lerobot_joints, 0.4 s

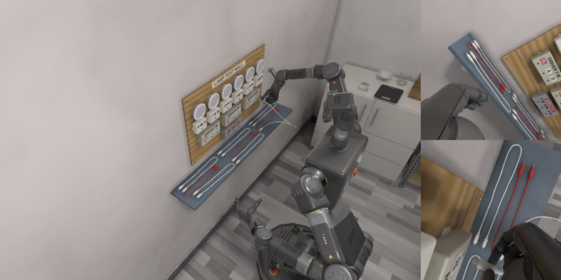R joints -48 136 20 73 151 -51 98, 578 -368 1065, 37 76 -53, 0 -57 -82, 1, tips 18 34 106, 19 55 107, 7 46 62, -10 43 55, -22 42 50. L joints -64 32 43 136 125 -34 24, 242 286 1010, 36 -93 -6, -88 -36 32, 96, tips 15 12 123, 21 -106 124, 4 -106 125, -13 -107 122, -28 -104 102. Torso joints 330. Base. Camera -169 984 2149, 49 -55 -68, -77 -63 -5
{"right_j1.pos": -47.8, "right_j2.pos": 136.0, "right_j3.pos": 20.1, "right_j4.pos": 72.8, "right_j5.pos": 150.9, "right_j6.pos": -50.7, "right_j7.pos": 98.0, "right_grip.pos": 1, "right_thumb_x.pos": 18.5, "right_thumb_y.pos": 34.1, "right_thumb_z.pos": 106.4, "right_index_x.pos": 19.2, "right_index_y.pos": 54.6, "right_index_z.pos": 107.2, "right_middle_x.pos": 6.6, "right_middle_y.pos": 45.6, "right_middle_z.pos": 62.0, "right_ring_x.pos": -10.3, "right_ring_y.pos": 43.4, "right_ring_z.pos": 55.3, "right_little_x.pos": -22.1, "right_little_y.pos": 42.1, "right_little_z.pos": 50.3, "left_j1.pos": -63.9, "left_j2.pos": 32.4, "left_j3.pos": 42.6, "left_j4.pos": 136.0, "left_j5.pos": 124.8, "left_j6.pos": -34.0, "left_j7.pos": 24.2, "left_grip.pos": 100, "left_thumb_x.pos": 15.1, "left_thumb_y.pos": 12.0, "left_thumb_z.pos": 123.1, "left_index_x.pos": 21.1, "left_index_y.pos": -105.7, "left_index_z.pos": 124.2, "left_middle_x.pos": 4.0, "left_middle_y.pos": -106.2, "left_middle_z.pos": 125.3, "left_ring_x.pos": -12.5, "left_ring_y.pos": -106.9, "left_ring_z.pos": 121.5, "left_little_x.pos": -28.2, "left_little_y.pos": -104.4, "left_little_z.pos": 102.2, "t1.pos": 330.2, "forward.pos": 0.0, "left.pos": 0.0, "turn_left.pos": 0.0}

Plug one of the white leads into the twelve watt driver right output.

{"right_j1.pos": -49.8, "right_j2.pos": 136.8, "right_j3.pos": 21.8, "right_j4.pos": 70.1, "right_j5.pos": 150.4, "right_j6.pos": -51.8, "right_j7.pos": 101.1, "right_grip.pos": 0, "right_thumb_x.pos": 19.4, "right_thumb_y.pos": 41.3, "right_thumb_z.pos": 103.2, "right_index_x.pos": 20.9, "right_index_y.pos": 45.5, "right_index_z.pos": 101.1, "right_middle_x.pos": 6.6, "right_middle_y.pos": 45.7, "right_middle_z.pos": 62.0, "right_ring_x.pos": -10.7, "right_ring_y.pos": 42.9, "right_ring_z.pos": 54.6, "right_little_x.pos": -21.7, "right_little_y.pos": 42.1, "right_little_z.pos": 50.3, "left_j1.pos": -63.7, "left_j2.pos": 32.4, "left_j3.pos": 42.3, "left_j4.pos": 135.8, "left_j5.pos": 124.7, "left_j6.pos": -34.0, "left_j7.pos": 24.0, "left_grip.pos": 100, "left_thumb_x.pos": 15.1, "left_thumb_y.pos": 12.0, "left_thumb_z.pos": 123.1, "left_index_x.pos": 21.1, "left_index_y.pos": -105.7, "left_index_z.pos": 124.2, "left_middle_x.pos": 4.0, "left_middle_y.pos": -106.2, "left_middle_z.pos": 125.3, "left_ring_x.pos": -12.6, "left_ring_y.pos": -106.9, "left_ring_z.pos": 121.5, "left_little_x.pos": -28.2, "left_little_y.pos": -104.4, "left_little_z.pos": 102.2, "t1.pos": 331.6, "forward.pos": -0.1, "left.pos": 0.1, "turn_left.pos": 0.0}
